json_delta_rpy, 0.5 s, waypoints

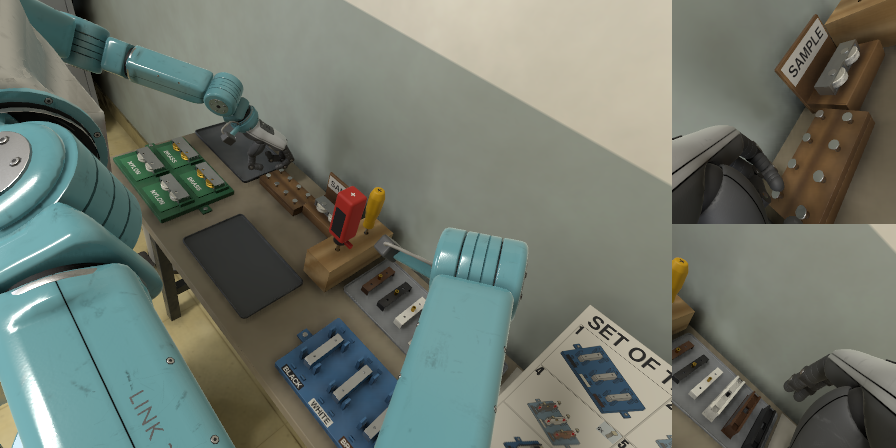R 405 -441 264, 0 0 -100, 100 0 0, 96, tips 15 -12 123, 21 106 124, 4 106 125. L 540 134 47, -1 0 -100, -90 43 1, 16, tips 17 -24 107, 17 -68 108, 6 -44 74. Base. Camera 42 -502 706, 56 44 -71, 73 -66 17

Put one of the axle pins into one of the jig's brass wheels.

{"right": {"position": {"x": -0.2, "y": 0.1, "z": 0.1}}, "left": {"position": {"x": 1.8, "y": 0.4, "z": -4.4}, "rotation": {"roll": 0.2, "pitch": -0.4, "yaw": 0.8}, "grip": 0.14, "thumb": {"thumb_x": -0.2, "thumb_y": -1.7, "thumb_z": 0.0}, "index": {"index_x": 0.1, "index_y": 2.2, "index_z": 0.0}, "middle": {"middle_x": 1.0, "middle_y": 0.0, "middle_z": 0.1}}}
